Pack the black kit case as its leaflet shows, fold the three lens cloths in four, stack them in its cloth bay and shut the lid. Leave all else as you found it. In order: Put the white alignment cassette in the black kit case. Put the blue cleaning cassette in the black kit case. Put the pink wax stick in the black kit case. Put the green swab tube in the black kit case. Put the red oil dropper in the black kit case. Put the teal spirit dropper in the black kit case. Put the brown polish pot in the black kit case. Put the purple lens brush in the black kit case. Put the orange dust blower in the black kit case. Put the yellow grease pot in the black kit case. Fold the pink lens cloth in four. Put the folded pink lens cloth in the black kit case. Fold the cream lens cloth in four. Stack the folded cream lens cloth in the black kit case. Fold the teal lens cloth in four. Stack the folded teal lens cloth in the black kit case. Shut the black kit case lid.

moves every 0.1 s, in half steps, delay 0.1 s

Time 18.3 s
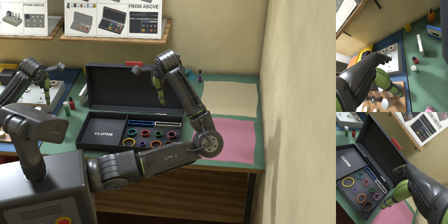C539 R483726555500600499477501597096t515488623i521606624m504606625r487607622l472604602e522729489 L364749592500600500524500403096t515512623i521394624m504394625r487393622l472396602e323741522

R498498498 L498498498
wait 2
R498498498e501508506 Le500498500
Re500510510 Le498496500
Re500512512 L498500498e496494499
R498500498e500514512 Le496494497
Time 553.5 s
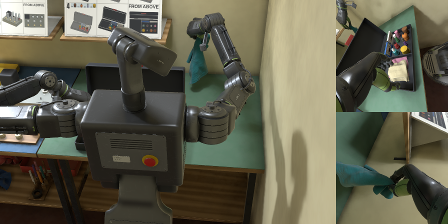C539 R526723649530573561410500544000t516545622i522557625m505555625r487552622l473553609e556716547 L411748549500600500406500465060t515491625i521416625m504416625r487415622l473413609e336696489

hold
hold
hold
hold
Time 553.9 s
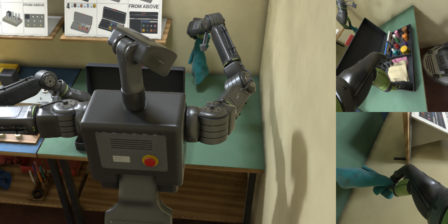C539 R526723649530573561410500544000t516545622i522557625m505555625r487552622l473553609e556716547 L411748549500600500406500465060t515491625i521416625m504416625r487415622l473413609e336696489

hold
hold
hold
hold
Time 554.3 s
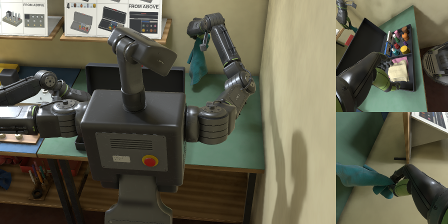C539 R526723649530573561410500544000t516545622i522557625m505555625r487552622l473553609e556716547 L411748549500600500406500465060t515491625i521416625m504416625r487415622l473413609e336696489

hold
hold
hold
hold
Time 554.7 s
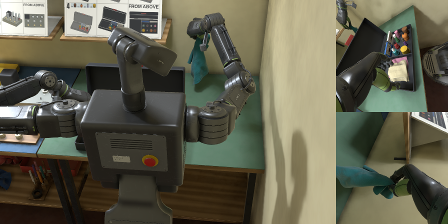C539 R526723649530573561410500544000t516545622i522557625m505555625r487552622l473553609e556716547 L411748549500600500406500465060t515491625i521416625m504416625r487415622l473413609e336696489

hold
hold
hold
hold
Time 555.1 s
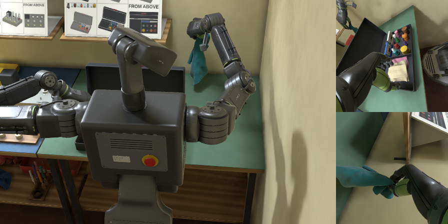C539 R526723649530573561410500544000t516545622i522557625m505555625r487552622l473553609e556716547 L411748549500600500406500465060t515491625i521416625m504416625r487415622l473413609e336696489

hold
hold
B499502496
B495508485
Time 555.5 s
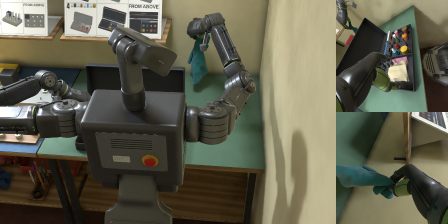C539 R526723649530573561410500544000t516545622i522557625m505555625r487552622l473553609e556716547 L411748549500600499406500465060t515491625i521416625m504416625r487415622l473413609e336696489

B491515469
B486523454
B483529443
B481533435
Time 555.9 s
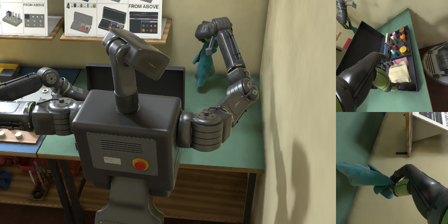C539 R537723639536573558415500553000t516545622i522557625m505555625r487552622l473553609e556716537 L412748551500600499403500475060t515491625i521416625m504416625r487415622l473413609e332696496

B480536430
B479537428
B480536429
B482533434
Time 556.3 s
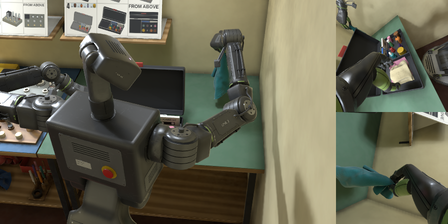C539 R553723615548573549428500569000t517545622i522557625m505555625r487552622l473553609e551716511 L412748555500600500400500496060t515491625i521416625m504416625r487415622l473413609e323696518

B484529443
B487523455
B491516468
B495508484
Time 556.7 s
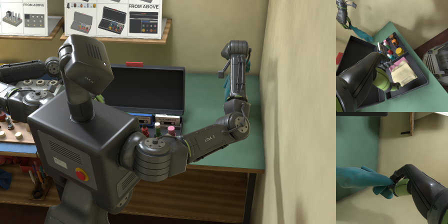C539 R562722595555573541440500580000t517546622i522558625m505555625r487552622l473553609e543716491 L413748558500600499401500512060t515491625i521416625m504416625r487415622l473413609e320696538

hold
hold
hold
hold
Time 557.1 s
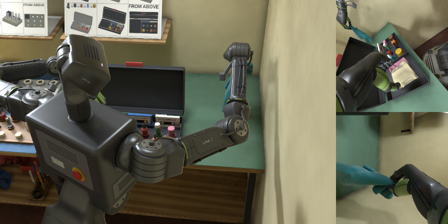C539 R563723593555573540441500581000t517546622i522558625m505555625r487552622l473553609e541716488 L414748559500600500401500513060t515491625i521416625m504416625r487415622l473413609e320696541

hold
hold
hold
hold
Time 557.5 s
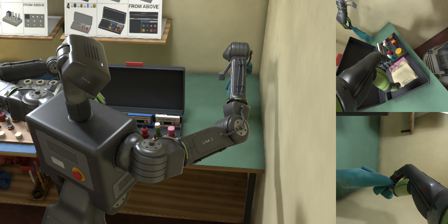C539 R563723593555573540441500581000t517546622i522558625m505555625r487552622l473553609e541716488 L413748559500600499401500513060t515491625i521416625m504416625r487415622l473413609e319696541

hold
hold
hold
hold
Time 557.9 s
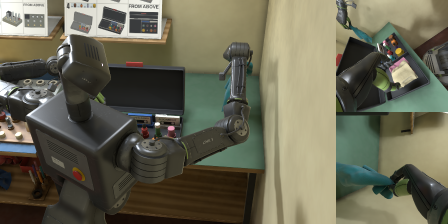C539 R563723593555573540441500581000t517546622i522558625m505555625r487552622l473553609e541716488 L414748559500600499401500513060t515491625i521416625m504416625r487415622l473413609e320696541

hold
R501496496 L504496499500498500500
R499494494500502502500 L512494498498496500500t500499500i500501500r500501500
R499490492499504504500 L522490499496492499500
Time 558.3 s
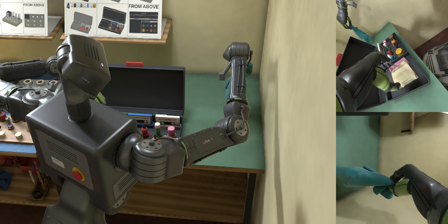C539 R563723593555573540441500581000t517546622i522558625m505555625r487552622l473553609e541716488 L414748559500600499401500512060t515491625i521416625m504416625r487415622l473413609e320696541

R500486490499504506500 L532486501494488499500l500501500
R498482486499506508500 L544480503492484501500m500501500
R497480483498508510500 L554478505492482501500m499500500r500501500l500501500
R497476481498510512500 L562476504490478500500t500495500i500503500m500501500
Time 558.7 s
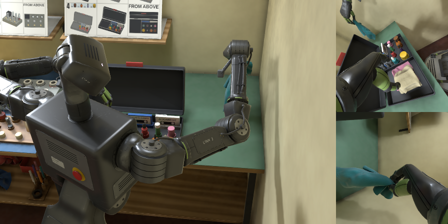C539 R562720591553576537445498583000t517546622i522558625m505555625r487552622l473553609e542715488 L422745560500600494400500502059t515490625i521416625m504416625r487415622l473414609e324697548

R495474479498510512500 L564474504488476498500t500500499i500501500l500501500
R495474479498510512500 L564474504488476498500t500496500i500502500m500502500
R495474479498510512500 L562478504488476498500t500501500i500499500r500501500
R495474479498510512500 L559482501486476496500m500501500
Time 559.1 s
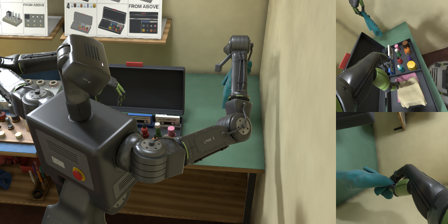C539 R561715587549581532451495587000t517546622i522558625m505555625r487552622l473553609e543713488 L436740561503599485401500485055t515487624i521418625m504417625r487416622l473415609e334699560

R495474479498512512500 L555484501487476494500
R495474479496512514500 L549488500487476492500
R495474479496510514500 L545492499487478492500
R495474481498510512500 L543496497485478492500
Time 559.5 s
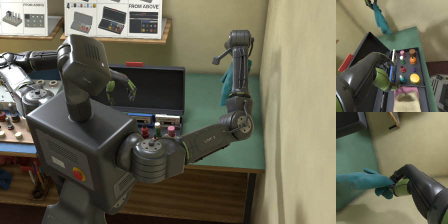C539 R560710583543586526460493591000t517546622i522558625m505555625r487552622l473553609e543710487 L448737561511597477405502468056t515488624i521417625m504418625r487417622l473415609e343700568

R495474481498510512500 L541498496485478492500
R495474479498510512500 L541498496487478490500
R495476479498510512500 L543496497487478490500e528498517
R495480479498510512500 L541496496485478492500e528500517
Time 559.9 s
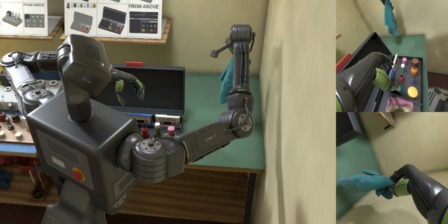C539 R559705579537590522467491594000t517546622i522558625m505555625r487552622l473553609e544708487 L457737561521593469412504453056t515488624i521417625m504418625r487417622l473415609e349702572

R496482477500510512500 L541496498485478490500
R496486477500510512500 L541498496485478490500
R498486477500512512500 L541494496487478492500
R498492475500512512500 L541496496487478492500
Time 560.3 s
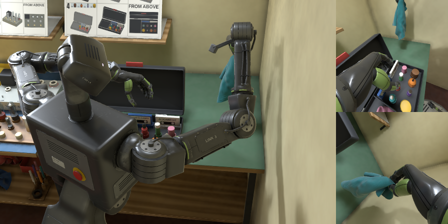C539 R557702575531593519476489596000t517546622i522558625m505555625r487552622l473553609e545707486 L467736560533587463421504439056t515488624i521417625m504418625r487417622l473415609e355703575

R498494475500510512500 L543498497485478490500
R496494475502510512500 L543498495485478490500
R496494477502512512500 L543496495487478490500
R498494475500512512500 L543496495488478488500
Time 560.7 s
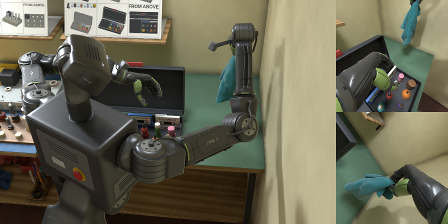C539 R556701570524596518485486598000t517546622i522558625m505555625r487552622l473553609e546708484 L477736560545580461432502426056t515488624i521417625m504418625r487417622l473415609e363706578

R498494475500510510500 L545498495488478488500
R496492477502510511500 L546500491490478486500
R496494475502510512500 L548500489490478484500
R496494475500510512500 L550500490490480484500
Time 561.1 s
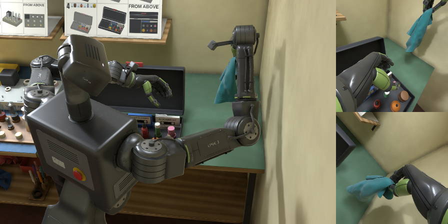C539 R556700565517597517494484599000t517546622i522557625m505555625r487552622l473553609e548710481 L487735559559572463445501416056t515488624i521417625m504418625r487417622l473415609e372712580

R496494477500512512500 L550502490492480485500e555534501
R496494477502512512500 L550500490493480483500
R496494475502510511500 L550500490493480483500
R496494477500510510500 L548500489492480485500
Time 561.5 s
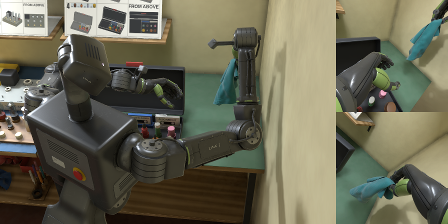C539 R555700560509598517504483598000t517546622i522557625m505555625r487552622l473553609e549711479 L499735557572561468458501409056t515488624i521417625m504418625r487417622l473415609e383720580

R495494481500510510500 L542500490492482485500
R497494483501508508500 L534500491494486487500
R496496487501504506500 L525500494495488491500e534520491
R497496491499502504500 L517498495497492493500e525510494
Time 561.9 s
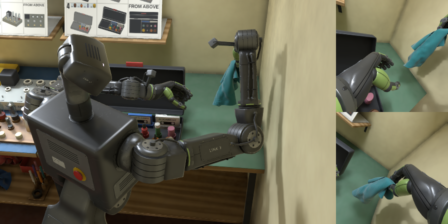C539 R554699556504598517512483598000t517546622i522557625m505555625r487552622l473553609e550712477 L508735556581552474470500405056t515488624i521417625m504418625r487417622l473415609e394729577

R497496493500502502500 L511498498499494496500
hold
hold
hold
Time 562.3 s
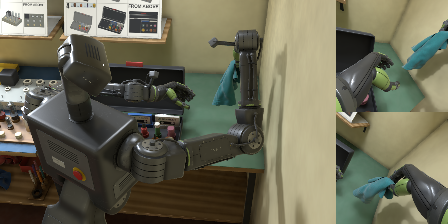C539 R554699556502599517513483598000t517546622i522557625m505555625r487552622l473553609e550713476 L511735555583550477473500404056t515488624i521417625m504418625r487417622l473415609e398730576

hold
hold
R496498501 L496498499
hold
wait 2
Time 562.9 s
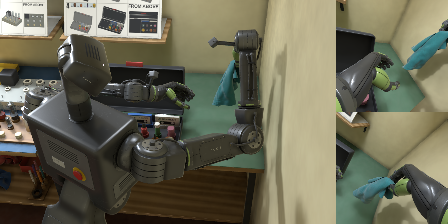C539 R554699556503599517513483598000t517546622i522557625m505555625r487552622l473553609e550713476 L510735556583550477473500404056t515488624i521417625m504418625r487417622l473415609e398730576

hold
hold
hold
hold
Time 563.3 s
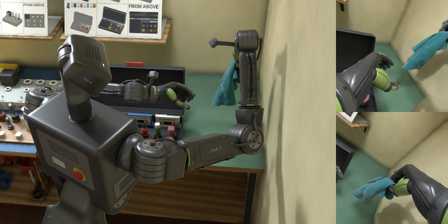C539 R554699556503599517513483598000t517546622i522557625m505555625r487552622l473553609e550713476 L510735556583550477473500404056t515488624i521417625m504418625r487417622l473415609e398730576

hold
R501448533
R503422555
R497510520502502500500e502496498
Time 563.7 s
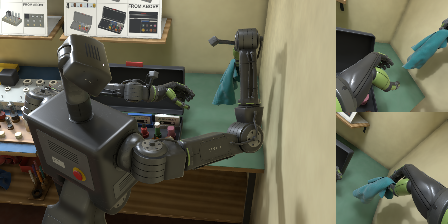C539 R555696558502599517513483598000t517546622i522557625m505555625r487552622l473553609e549709479 L510735555583550477473500404056t515488624i521417625m504418625r487417622l473415609e398730576

R493634467e527598417 L496498499
R494680438500500500500
R498552475
R503392531
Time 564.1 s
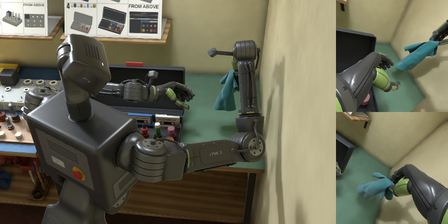C539 R554713556503598517514482597000t517546622i522557625m505555625r487552622l473553609e551720468 L510735556583550477473500404056t515488624i521417625m504418625r487417622l473415609e398730576

R499314561
R490428527
R491590470
R500684435
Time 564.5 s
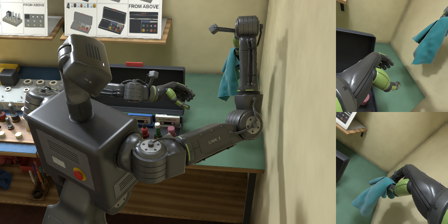C539 R554692563503598517513482598000t517546622i522557625m505555625r487552622l473553609e549704480 L510735556584550477473500404056t515488624i521417625m504418625r487417622l473415609e397730576

R502582464
R503420519
R500316561
R492398537
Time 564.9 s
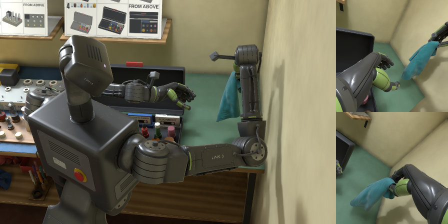C539 R555706557502598518514482597000t517546622i522557625m505555625r487552622l473553609e551716473 L511735555583550477473500404056t515488624i521417625m504418625r487417622l473415609e398730576

R489560480
R498678437
R500660439
R497578467
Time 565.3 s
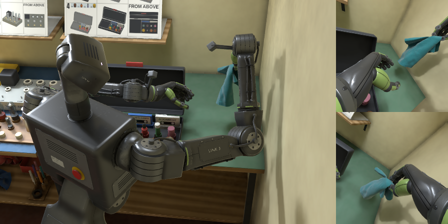C539 R553710558503598517514482598000t517546622i522557625m505555625r487552622l473553609e551718471 L510735556583550477473500404056t515488624i521417625m504418625r487417622l473415609e398730576

R494482497
R495404517
R495382519
R497410508
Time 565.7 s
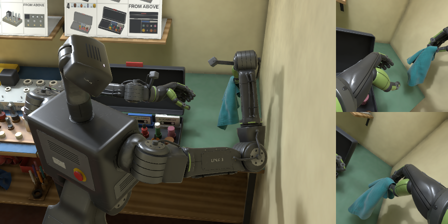C539 R554711555502598518514482597000t517546622i522557625m505555625r487552622l473553609e551720469 L510735555583550477473500404056t515488624i521417625m504418625r487417622l473415609e398730576

R498454498
R499480496
hold
hold
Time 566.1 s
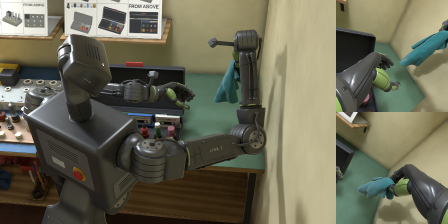C539 R554699556502598517514483598000t517546622i522557625m505555625r487552622l473553609e551711474 L510735555583550477473500404056t515488624i521417625m504418625r487417622l473415609e398730576

hold
hold
R498498498
hold
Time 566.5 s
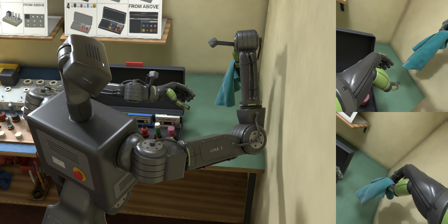C539 R554699556502598517514483598000t517546622i522557625m505555625r487552622l473553609e551711474 L510735555583550477473500404056t515488624i521417625m504418625r487417622l473415609e398730576

hold
hold
hold
hold
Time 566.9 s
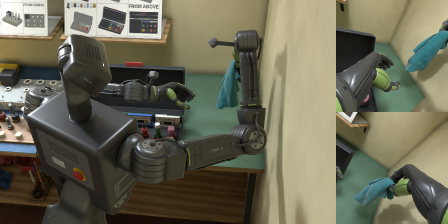C539 R554699556502598517514483598000t517546622i522557625m505555625r487552622l473553609e551711474 L510735555583550477473500404056t515488624i521417625m504418625r487417622l473415609e398730576

hold
hold
hold
hold
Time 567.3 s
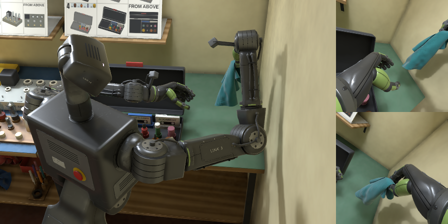C539 R554699556502598517514483598000t517546622i522557625m505555625r487552622l473553609e551711474 L510735555583550477473500404056t515488624i521417625m504418625r487417622l473415609e398730576

hold
hold
hold
hold
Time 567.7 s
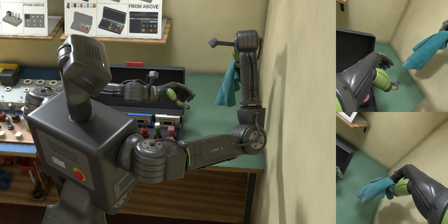C539 R554699556502598517514483598000t517546622i522557625m505555625r487552622l473553609e551711474 L510735555583550477473500404056t515488624i521417625m504418625r487417622l473415609e398730576

hold
hold
hold
hold
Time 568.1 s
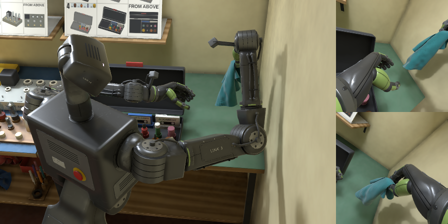C539 R554699556502598517514483598000t517546622i522557625m505555625r487552622l473553609e551711474 L510735555583550477473500404056t515488624i521417625m504418625r487417622l473415609e398730576

hold
hold
hold
hold
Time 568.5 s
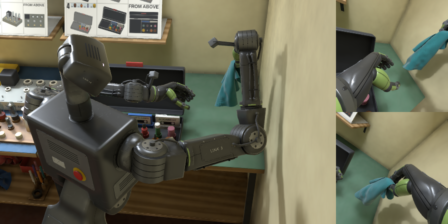C539 R554699556502598517514483598000t517546622i522557625m505555625r487552622l473553609e551711474 L510735555583550477473500404056t515488624i521417625m504418625r487417622l473415609e398730576

hold
hold
hold
hold
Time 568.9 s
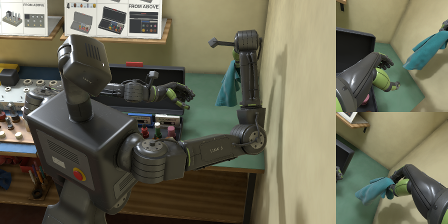C539 R554699556502598517514483598000t517546622i522557625m505555625r487552622l473553609e551711474 L510735555583550477473500404056t515488624i521417625m504418625r487417622l473415609e398730576

R496496499500502500500
R496496499500504500500 L498500498500502498500
R496494499500506500500 L500500498499502496500
R496494499502510500500 L500502498499502494500
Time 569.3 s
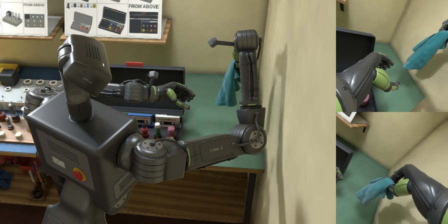C539 R554699556503598517515483597000t517546622i522557625m505555625r487552622l473553609e551711474 L510735555583550476473500404056t515488624i521417625m504418625r487417622l473415609e397731576

R496492499502516498500 L502502498497502493500
R496492497502518498500 L503506496497502491500
R496490497502520498500 L503504496498502489500
R496492499500522500500 L503506496496504489500
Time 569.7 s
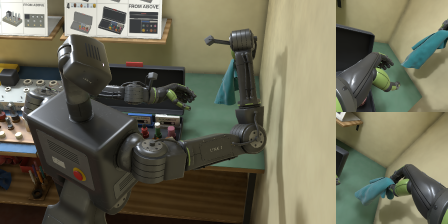C539 R554698556505598518525481595000t517546622i522557625m505555625r487552622l473553609e551711474 L511736555585545474471500404056t515488624i521417625m504418625r487417622l473415609e396733575

R494490499500524500500 L504504499496504489500
R494488499502524498500 L504506499496504489500
R494490499502524498500 L507506497496504489500
R494490499502522498500 L505506497496502489500
